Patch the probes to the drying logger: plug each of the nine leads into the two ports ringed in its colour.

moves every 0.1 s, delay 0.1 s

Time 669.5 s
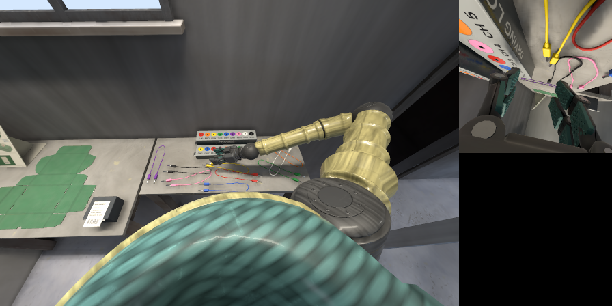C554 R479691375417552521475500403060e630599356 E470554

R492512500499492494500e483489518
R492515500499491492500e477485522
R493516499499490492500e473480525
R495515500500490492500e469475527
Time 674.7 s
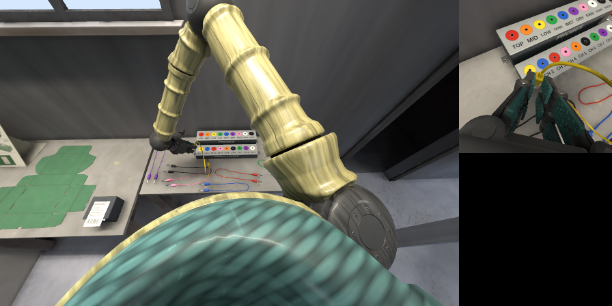C554 R446677383537580548574506433013e488528370 E470554

R508521523506495490500
R505520513504496494500
R503512505502498497500
hold
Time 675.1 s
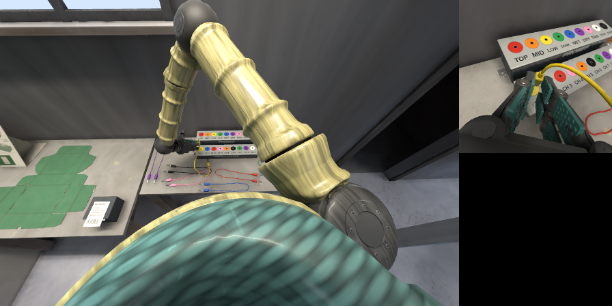C554 R449685392544570556578500438013e479537368 E470554

hold
hold
hold
hold
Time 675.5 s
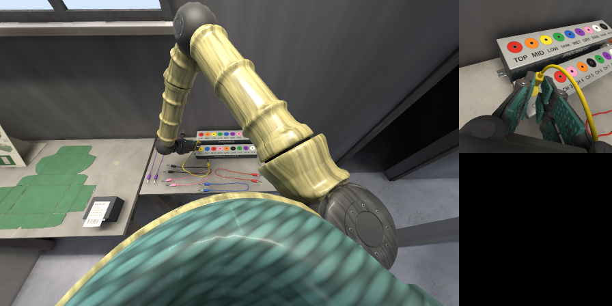C554 R449685392544570556578500438013e479538368 E470554

hold
hold
R500500500
hold
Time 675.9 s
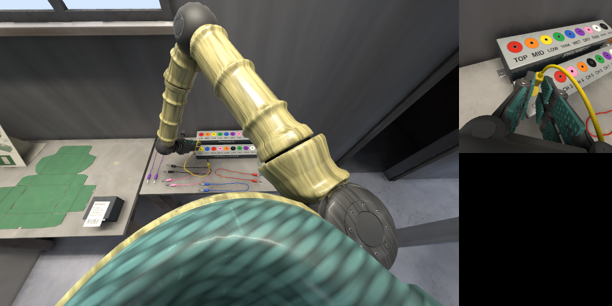C554 R449685392544570556578500438013e479538368 E470554

hold
hold
R501505501499500498500
R501509502497500496500
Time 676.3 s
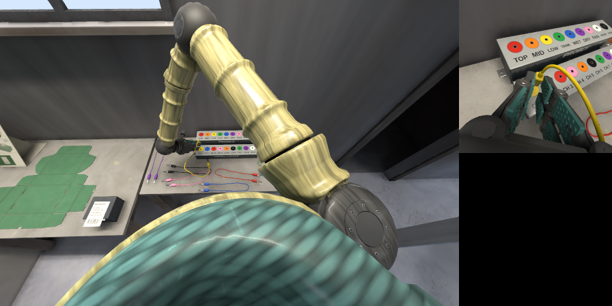C554 R449686392545570556578500438013e479538368 E470554

R501512502
R500511501
R500508499
hold
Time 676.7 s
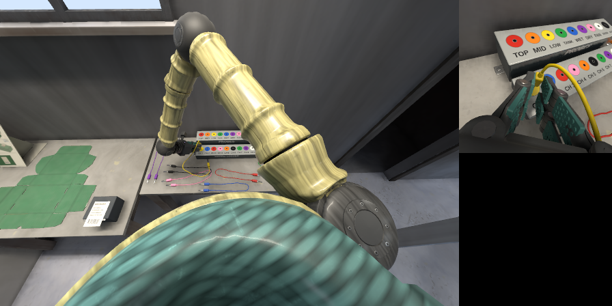C554 R449690393547570554578496438013e477542369 E470554

hold
hold
R501500500495500503500
R501500500490501507500
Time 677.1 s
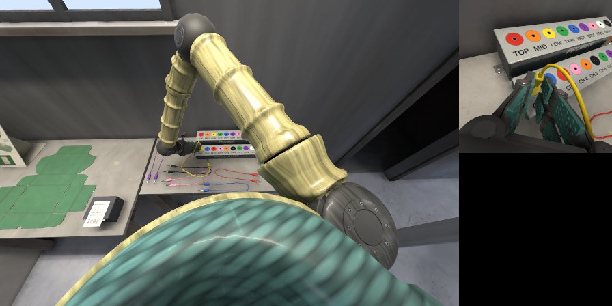C554 R450691393546571554578496438013e478543369 E470554

R501499500488501510500
R501499499487500510500
R501500500487501510500
R501501500487501510500
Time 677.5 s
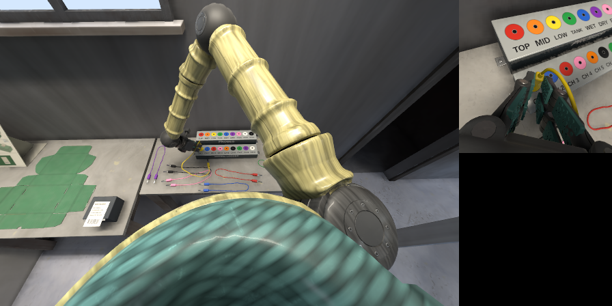C554 R450690393536584540578496438014e491539376 E470554

R501501501487501510500
R501503501487501510500
R501509500
R501516500496500503500
